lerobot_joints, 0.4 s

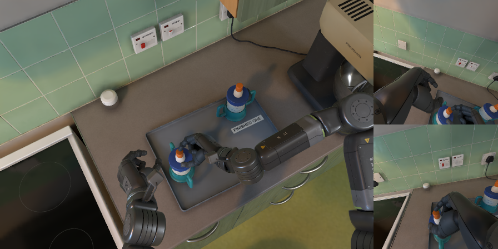R joints 118 44 -109 116 50 -64 143, 556 -120 204, 46 55 -69, 76 -65 0, 20, tips 15 23 124, 15 71 125, 7 44 74, -10 40 66, -21 39 59. L joints 105 27 -76 89 72 -58 96, 583 -30 330, 13 -75 -64, -98 -17 0, 16, tips 15 -25 124, 15 -69 125, 7 -44 74, -10 -40 66, -22 -39 59. Torso joints 297. Base. Camera 296 130 1137, 31 -32 -90, -77 -64 -3
{"right_j1.pos": 118.0, "right_j2.pos": 44.2, "right_j3.pos": -109.2, "right_j4.pos": 116.4, "right_j5.pos": 49.5, "right_j6.pos": -64.1, "right_j7.pos": 142.6, "right_grip.pos": 21, "right_thumb_x.pos": 14.7, "right_thumb_y.pos": 22.9, "right_thumb_z.pos": 124.0, "right_index_x.pos": 15.1, "right_index_y.pos": 71.4, "right_index_z.pos": 125.0, "right_middle_x.pos": 6.5, "right_middle_y.pos": 43.8, "right_middle_z.pos": 74.3, "right_ring_x.pos": -9.8, "right_ring_y.pos": 40.3, "right_ring_z.pos": 66.2, "right_little_x.pos": -21.0, "right_little_y.pos": 38.9, "right_little_z.pos": 59.4, "left_j1.pos": 104.8, "left_j2.pos": 27.5, "left_j3.pos": -75.7, "left_j4.pos": 88.9, "left_j5.pos": 71.7, "left_j6.pos": -58.1, "left_j7.pos": 96.2, "left_grip.pos": 16, "left_thumb_x.pos": 15.3, "left_thumb_y.pos": -25.5, "left_thumb_z.pos": 124.0, "left_index_x.pos": 15.2, "left_index_y.pos": -68.9, "left_index_z.pos": 125.3, "left_middle_x.pos": 6.5, "left_middle_y.pos": -43.7, "left_middle_z.pos": 74.5, "left_ring_x.pos": -9.7, "left_ring_y.pos": -40.4, "left_ring_z.pos": 66.1, "left_little_x.pos": -21.7, "left_little_y.pos": -39.3, "left_little_z.pos": 59.1, "t1.pos": 297.4, "forward.pos": 0.0, "left.pos": 0.0, "turn_left.pos": 0.0}

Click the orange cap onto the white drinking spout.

{"right_j1.pos": 116.8, "right_j2.pos": 44.3, "right_j3.pos": -109.5, "right_j4.pos": 116.7, "right_j5.pos": 47.9, "right_j6.pos": -63.9, "right_j7.pos": 143.4, "right_grip.pos": 21, "right_thumb_x.pos": 14.9, "right_thumb_y.pos": 23.3, "right_thumb_z.pos": 124.0, "right_index_x.pos": 15.1, "right_index_y.pos": 71.2, "right_index_z.pos": 124.9, "right_middle_x.pos": 6.5, "right_middle_y.pos": 43.5, "right_middle_z.pos": 74.1, "right_ring_x.pos": -9.9, "right_ring_y.pos": 40.5, "right_ring_z.pos": 65.6, "right_little_x.pos": -20.6, "right_little_y.pos": 38.9, "right_little_z.pos": 59.6, "left_j1.pos": 104.8, "left_j2.pos": 27.5, "left_j3.pos": -75.7, "left_j4.pos": 88.9, "left_j5.pos": 71.7, "left_j6.pos": -58.1, "left_j7.pos": 96.2, "left_grip.pos": 16, "left_thumb_x.pos": 15.2, "left_thumb_y.pos": -25.6, "left_thumb_z.pos": 124.0, "left_index_x.pos": 14.6, "left_index_y.pos": -69.1, "left_index_z.pos": 125.1, "left_middle_x.pos": 6.4, "left_middle_y.pos": -43.4, "left_middle_z.pos": 74.3, "left_ring_x.pos": -9.7, "left_ring_y.pos": -40.5, "left_ring_z.pos": 66.2, "left_little_x.pos": -21.5, "left_little_y.pos": -39.3, "left_little_z.pos": 59.1, "t1.pos": 297.4, "forward.pos": 0.0, "left.pos": 0.1, "turn_left.pos": 0.0}
